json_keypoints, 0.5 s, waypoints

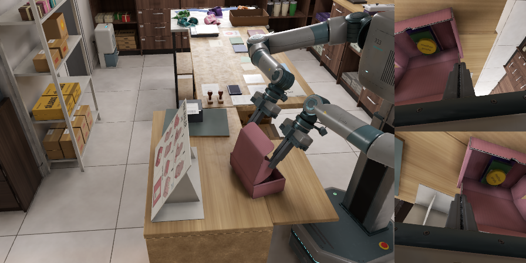R 667 -80 157, 54 2 -84, -9 99 -4, 2. L 664 122 155, 54 -2 -84, 9 100 3, 2. Base. Camera 1200 866 938, -26 -77 -58, -94 33 -1
{"right": {"points": [602.0, -82.8, 257.9, 667.8, -91.4, 157.3, 665.7, -69.2, 156.5]}, "left": {"points": [600.0, 124.6, 255.8, 665.4, 133.3, 154.9, 663.5, 111.0, 154.2]}, "base": [0.0, 0.0, 0.000]}

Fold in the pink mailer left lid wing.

{"right": {"points": [519.8, -74.2, 160.0, 627.9, -87.7, 108.3, 628.4, -64.2, 108.6]}, "left": {"points": [517.9, 115.4, 158.4, 626.0, 129.2, 106.7, 626.7, 105.8, 107.2]}, "base": [0.0, 0.1, 0.000]}
